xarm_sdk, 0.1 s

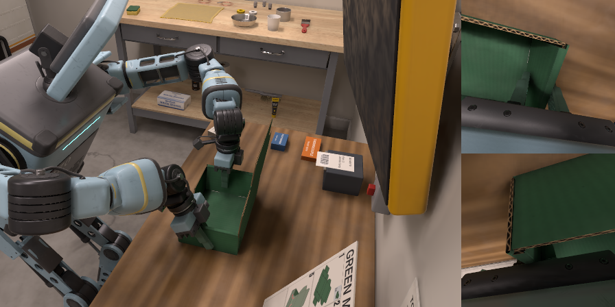R 574 -101 24, 51 1 -86, -2 100 0, 10. L 548 128 41, 0 2 -100, -4 100 2, 29. Base. Camera 802 -722 803, -22 77 -60, 95 30 3
right.set_servo_cartesian([574.3, -101.1, 23.5, -180.0, 30.5, -178.9])
right.set_gripper_position(74)
left.set_servo_cartesian([548.3, 128.3, 40.8, 179.1, 0.2, -177.6])
left.set_gripper_position(227)
base.move(0.0, 0.0, 0.0)

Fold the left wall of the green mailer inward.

right.set_servo_cartesian([577.4, -101.2, 13.6, -179.6, 31.3, -179.3])
right.set_gripper_position(67)
left.set_servo_cartesian([549.6, 132.0, 32.2, 179.3, 0.3, -177.6])
left.set_gripper_position(187)
base.move(0.0, -0.1, 0.0)
